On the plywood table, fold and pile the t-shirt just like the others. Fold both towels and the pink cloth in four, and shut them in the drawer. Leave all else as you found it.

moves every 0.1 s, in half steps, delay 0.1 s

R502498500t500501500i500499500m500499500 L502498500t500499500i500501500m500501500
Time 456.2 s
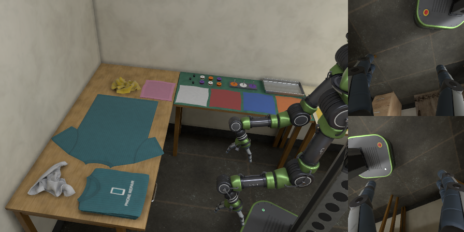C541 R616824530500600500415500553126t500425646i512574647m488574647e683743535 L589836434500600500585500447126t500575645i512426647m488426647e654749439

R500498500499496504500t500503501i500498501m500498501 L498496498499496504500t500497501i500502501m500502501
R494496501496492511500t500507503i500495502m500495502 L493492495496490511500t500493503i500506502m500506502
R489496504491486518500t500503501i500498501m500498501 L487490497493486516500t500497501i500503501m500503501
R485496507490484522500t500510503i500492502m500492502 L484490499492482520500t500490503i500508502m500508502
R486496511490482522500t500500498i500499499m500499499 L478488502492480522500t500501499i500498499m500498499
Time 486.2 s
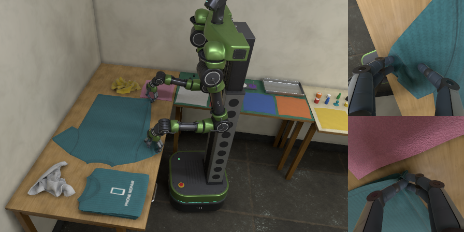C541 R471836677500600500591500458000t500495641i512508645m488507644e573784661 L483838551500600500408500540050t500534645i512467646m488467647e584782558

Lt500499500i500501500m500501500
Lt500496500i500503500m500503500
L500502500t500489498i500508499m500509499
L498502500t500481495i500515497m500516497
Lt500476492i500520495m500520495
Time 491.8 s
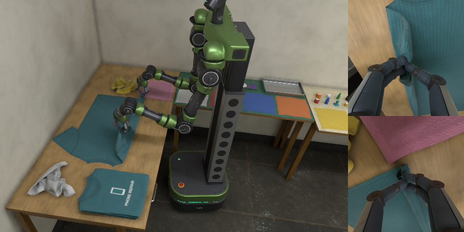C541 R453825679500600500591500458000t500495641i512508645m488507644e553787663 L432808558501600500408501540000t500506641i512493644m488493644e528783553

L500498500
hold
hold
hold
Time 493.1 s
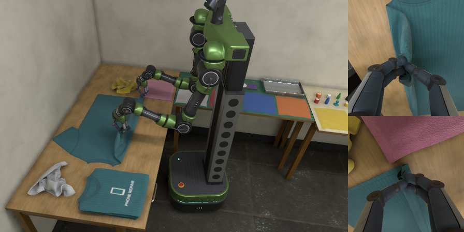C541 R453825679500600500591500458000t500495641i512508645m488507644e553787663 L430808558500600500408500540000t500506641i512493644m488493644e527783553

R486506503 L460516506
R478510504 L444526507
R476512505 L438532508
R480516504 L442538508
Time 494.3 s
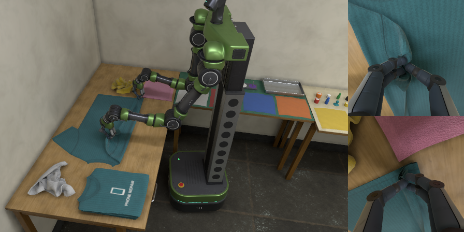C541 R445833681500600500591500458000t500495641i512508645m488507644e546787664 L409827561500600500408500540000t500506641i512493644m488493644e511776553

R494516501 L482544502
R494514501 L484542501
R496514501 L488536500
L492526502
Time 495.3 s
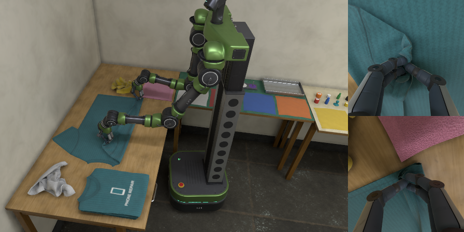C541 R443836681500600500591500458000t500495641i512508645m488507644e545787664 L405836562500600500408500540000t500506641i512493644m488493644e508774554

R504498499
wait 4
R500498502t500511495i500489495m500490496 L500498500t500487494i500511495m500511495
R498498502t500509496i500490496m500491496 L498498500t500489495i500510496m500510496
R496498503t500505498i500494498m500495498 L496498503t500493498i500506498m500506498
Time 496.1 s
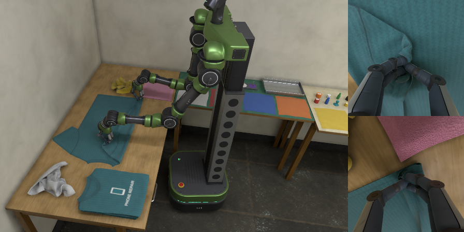C541 R443836681500600500591500458000t500495642i512508645m488507645e545787664 L405836562500600500408500540000t500506642i512493645m488493644e507774554

R495500503t500496501i500502500m500503500 L495500503t500503501i500497500m500497500
R495500503t500489504i500508502m500509502 L495500503t500510503i500492502m500492502
R495500503t500488504i500508502m500509502 Lt500511503i500491502m500492502
R495498503t500488502i500510501m500510501 L496498503t500512503i500490502m500490502
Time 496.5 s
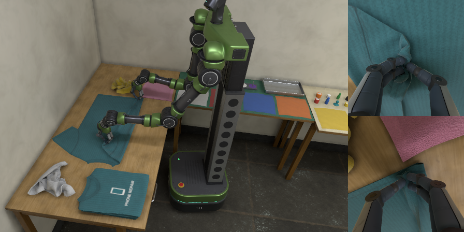C541 R442836682500600500591500458011t500486645i512513646m488514646e544787664 L404836562500600500408500540011t500514644i512487646m488487646e506773554

R496498503t500495500i500505500m500505500 L496498503t500506501i500494500m500494500
R496498503t500494500i500506500m500506500 L495498503t500506500i500494500m500494500
R496498503i500505500 Lt500503500
R495498503t500494500i500506500m500506500 L496498501t500505500i500494500m500494500
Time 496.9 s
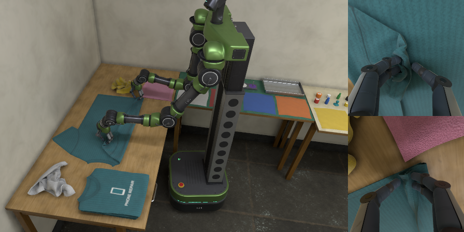C541 R441836682500600500591500458026t500478645i512520647m488521646e543787664 L403836563500600500408500540026t500522645i512479647m488479646e505773554

R495498503 L496498503m500496500
Rt500495500i500506500m500505500 L495498503t500506500i500494500m500494500
R496498503t500496500m500504500 L495498503t500504500i500496500m500496500
R496500503t500495500i500506500m500505500 L495498503t500505500i500495500m500494500
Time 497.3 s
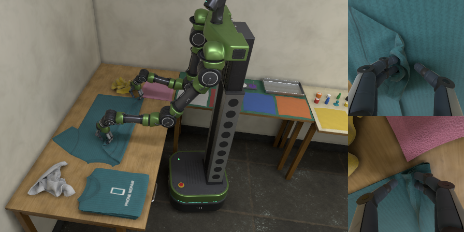C541 R440836682500600500591500458037t500472645i512527647m488526646e542787664 L402836563500600500408500540038t500528646i512473647m488473647e504772554

R495500503i500504500m500504500 Lm500496500
L498498500
R498498500 L500498500
Li500499500
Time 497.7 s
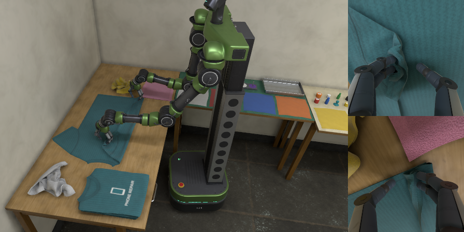C541 R439836683500600500591500458044t500469645i512530647m488530646e541787664 L401836563500600500408500540044t500531646i512470647m488470647e503772554

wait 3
R496498501 L492498502
R490498502 L484498503
R484500501 L476498505
R482500502 L475500505
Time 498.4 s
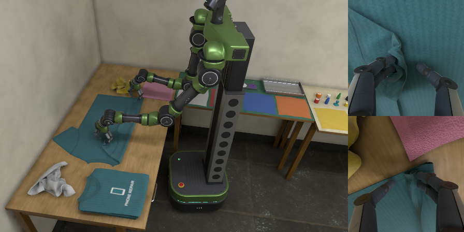C541 R439836683500600500591500458045t500469645i512530647m488530646e541787664 L400836564500600500408500540045t500531646i512470647m488470647e502771554

R482500502 L475500505
R482500502 L473498506
R480498502 L473498506
R482498502 L473498506
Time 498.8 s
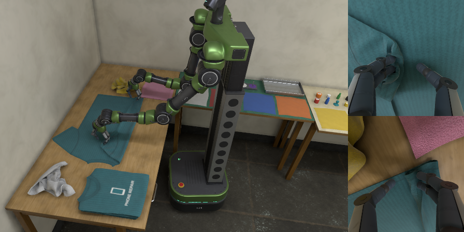C541 R435836683500600500591500458045t500469645i512531647m488530646e537786665 L395836565500600500408500540045t500531646i512470647m488469647e496766555

R482500504 L473500506
R482500504 L473500506
R480500504 L473498506
R482500502 L475498505
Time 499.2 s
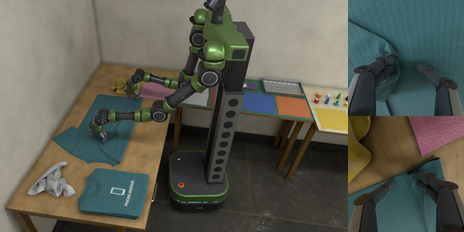C541 R432836684500600500591500458045t500469645i512531647m488530646e533786665 L390836565500600500408500540045t500531646i512470647m488469647e490761555

R480498502 L474498503
R480498502 L474498503
R482500502 L474500503
R482500502 L475498505
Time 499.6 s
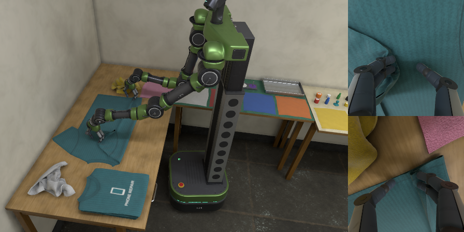C541 R428836684500600500591500458045t500469645i512531647m488530646e530785666 L385836566500600500408500540045t500531646i512470647m488469647e483754556

R482498502 L478498504
R482498502 L486496503
R488498502
Le476462501
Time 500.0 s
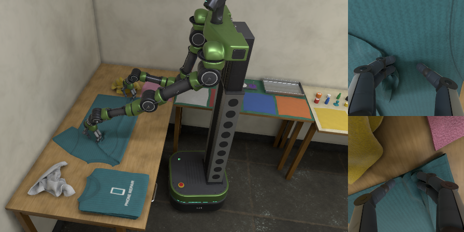C541 R425837685500600500591500458045t500469645i512531647m488530646e527784666 L381837567500600500408500540045t500531646i512470647m488469647e475743557

Ri500499500
hold
hold
hold
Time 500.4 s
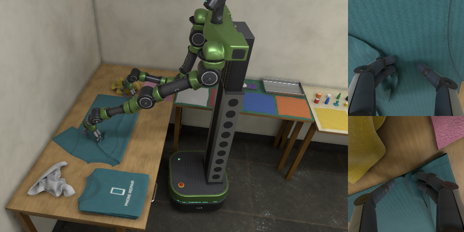C541 R425836685500600500591500458045t500469645i512531647m488530646e527784666 L381837567500600500408500540045t500531646i512470647m488469647e474740557

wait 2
R502490500 L504488501e516528499
R502482500 L506478499
R502472500 L508466498
R502464498 L512458498
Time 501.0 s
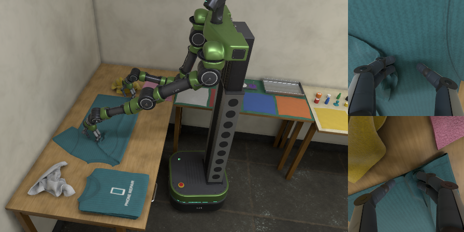C541 R425835685500600500591500458045t500469645i512530647m488530646e527784666 L381835567500600500408500540045t500531646i512470647m488469647e478747556

R502458498 L512454498
R502456500 L514452499500502500500
R506454499500502500500t500504500i500497500m500497500 L516452499500504500500
R510454498t500502500i500498500m500498500 L523454502500508500500
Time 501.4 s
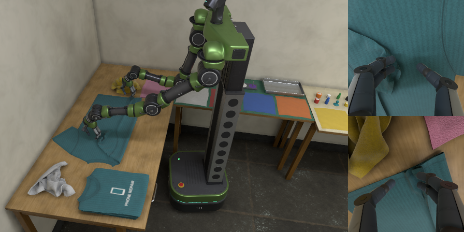C541 R425829685500600500591500458044t500469645i512530647m488530646e526784666 L382828567500600500408500540045t500531646i512470647m488469647e484754556

R518454496500504500500t500504499i500496499m500497499 L529456502500510500500
R525458495500504500500t500500501i500499500m500501500 L534460505500510500500
R532462496500504500500t500500501m500499500 L538464507500510500500
R534466495t500499500m500501500 L538468507502508500500
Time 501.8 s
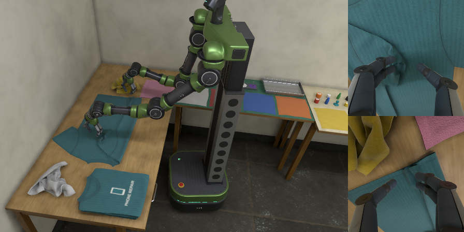C541 R427822684500600500590500456039t500471646i512527646m488528646e528785666 L386821567500600500410500545045t500531646i512470647m488469647e490761556

R532472496500504500500t500501499m500499500 L536474507502508500500
R525478495t500501500 L534480505500506498500
R518484496 L523488503500504498500
hold
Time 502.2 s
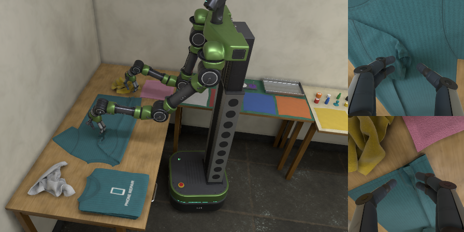C541 R432817684499600500589501454039t500472645i512528647m488528646e531785665 L392817569500600500412500548045t500531646i512470647m488469647e494765556

hold
Rm500500501
hold
hold
B502500500
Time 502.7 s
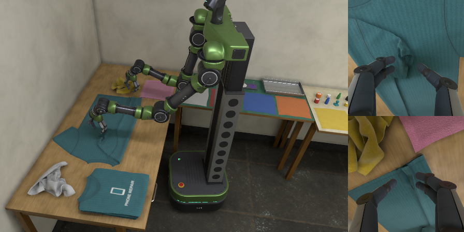C541 R433817683500600500589500454038t500472646i512528647m488528647e531785665 L393817569500600500413500549045t500531646i512470647m488469647e494765556

B508499500
B518497500
B528496500
B536495500
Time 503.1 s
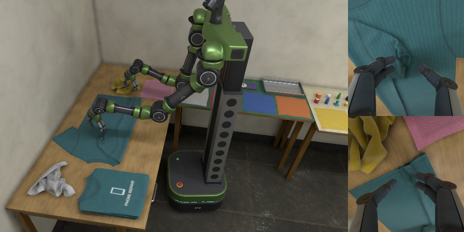C541 R427816684499600500589501454038t500472646i512528647m488528647e524785666 L387817569500600500413500549045t500531646i512470647m488469647e488764556

B543494500
B548493500
L504496499 B552492500
B554492500
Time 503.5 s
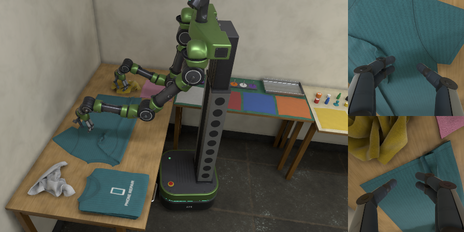C541 R406817686500600500589500454038t500472646i512528647m488528647e505785668 L366817571500600500413500549045t500531646i512470647m488469647e468765558

B555492500
B553493499
B550493499
B546493500
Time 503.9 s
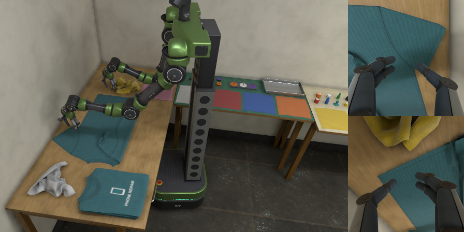C541 R384817688500600500589500454038t500472646i512528647m488528647e483785670 L343817573501600500413500549045t500531646i512470647m488469647e446765560

B540494500
B532496500
B523497500
B514498500
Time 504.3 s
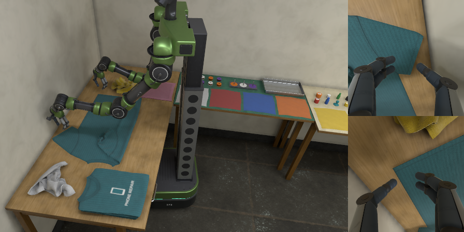C541 R369817689500600500589500454038t500472646i512528647m488528647e468785671 L329817575501600500413501549045t500531646i512470647m488469647e432765562

hold
hold
hold
hold
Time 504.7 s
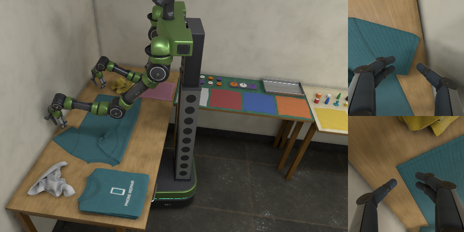C541 R369817689500600500589500454038t500472646i512528647m488528647e467785671 L329817575500600500413500549045t500531646i512470647m488469647e430765562

hold
R498508498 L500508500500502500500
R500512498 L504512501500504500500
R503520495 L508520500500506500500
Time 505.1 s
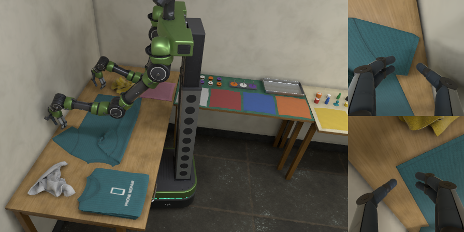C541 R368818689500600500589500454038t500472646i512528647m488528647e467785671 L328818575501600500413500550045t500531646i512470647m488469647e430765562

R501524496 L510524500500506500500
R501530494500502500500 L510530500500508500500
R499534494 L508534500500510500500
R499538494 L508538500500510500500
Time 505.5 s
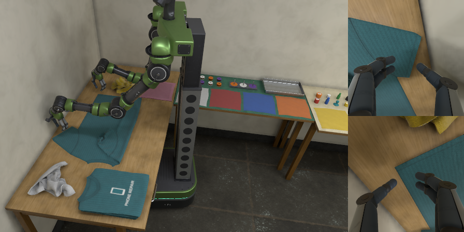C541 R368822689500600500588500453038t500472646i512528647m488528647e468785671 L329822575501600500415501553045t500531646i512470647m488469647e431765561

R499540494 L506540501500510502500
R499542496 L506540501500510502500
R502542498 L506542501500510502500
R502540498500502500500 L504540501500510500500
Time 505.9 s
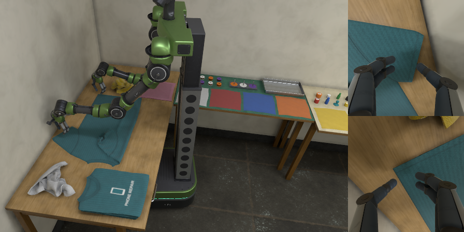C541 R368829688500600500588500453038t500472646i512528647m488528647e469786671 L330829575500600500418500558045t500531646i512470647m488469647e431766561

R502540500 L504538499
R500536500 L502536500500504500500
R502534500 L504534499
R502528500 L502528500
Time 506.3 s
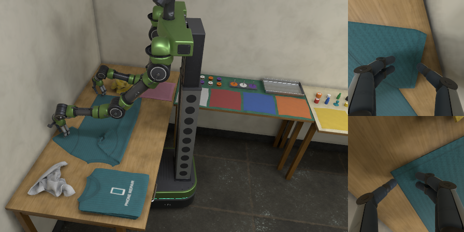C541 R368835688500600500588500453038t500472646i512528647m488528647e469786671 L330835575501600500420500560045t500531646i512470647m488469647e430765561

R502522500 L502522500
R502514500 L502512500
R502506500
Lt500501500
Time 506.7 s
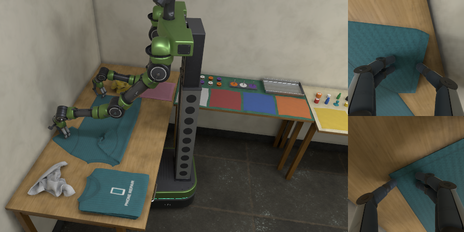C541 R368838688500600500588500452038t500472646i512527646m488527647e469786671 L330838575500600500420500560045t500531645i512469647m488469647e429764561

hold
hold
R504504499t500503499i500498500m500498500 L504504499t500497500i500502500m500502500
Rt500510497i500494498m500493498 L506504499t500490498i500508499m500508499
R505504497t500517494i500487496m500487496 Lt500481495i500515497m500515497
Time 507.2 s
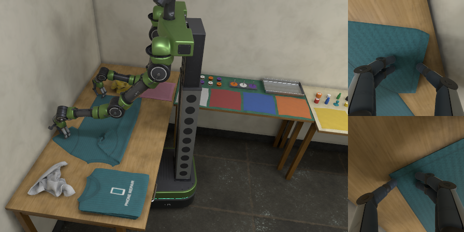C541 R368838688500600500588500452033t500476645i512526646m488526646e469786671 L330838575500600500420500560040t500528645i512471646m488471646e429764561

R505504497t500523491i500482495m500481495 L507504496t500476491i500520494m500520494
R505502497t500518493i500484496m500484496 L507504496t500480492i500518495m500518495
R505500497t500512496i500488497m500487497 Lt500489496
R508498498t500506499i500492498 L507498496t500497501i500505500m500505500
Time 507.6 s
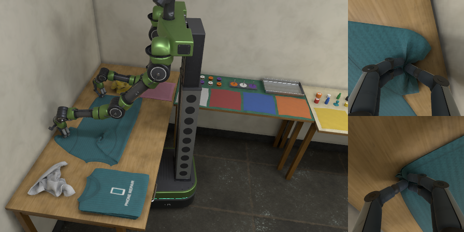C541 R368839687500600500588500452000t500496638i512510642m488509642e470786670 L331839574500600500420500560000t500506637i512490642m488490642e430765561

R508498498t500504500i500494499m500494499 L507498496t500501503i500502501m500502501
R506500499t500504500 L507500496t500501503i500501501
R505500497t500506498i500493498m500493498 L507500496t500499501i500502500m500502500
R505500497t500507497i500491497m500492497 L505502497i500503500m500503500
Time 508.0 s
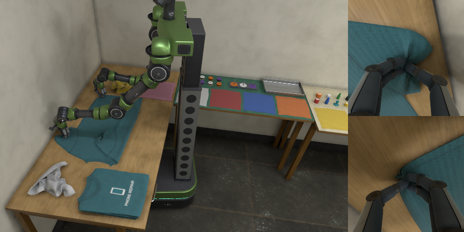C541 R369839687500600500588500452000t500496639i512509643m488508643e471786670 L332839574500600500420500560000t500507641i512491643m488491643e431765561

R505502497t500509496i500490496m500490496 L507502496t500496499i500504500m500504500
R505502497t500511495i500489496m500489496 L507502496t500492497i500507498m500507498
R505502497 L507502494t500488495i500509497m500509497
R507502496i500489496 L507502494t500486493i500511495m500511495
